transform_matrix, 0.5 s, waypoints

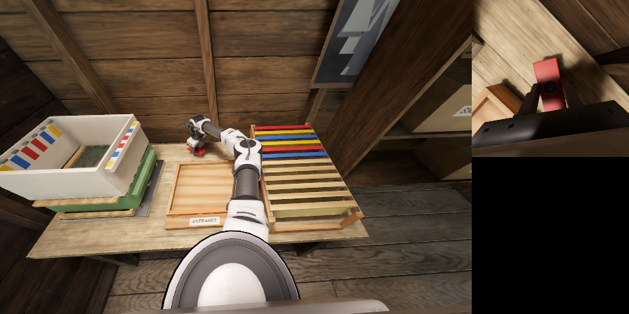R 911 198 55, 16 25 -96, 84 -54 0, 43. Base. Camera 248 -4 731, 65 -4 -76, -5 -100 0
matrix: 0.512 0.844 0.156 0.911 0.807 -0.536 0.249 0.198 0.294 -0.001 -0.956 0.055; gripper: 0.043
base: 0.000 0.000 0.000

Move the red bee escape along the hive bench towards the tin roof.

matrix: 0.484 0.862 0.151 0.884 0.824 -0.507 0.254 0.208 0.295 0.002 -0.955 0.228; gripper: 0.033
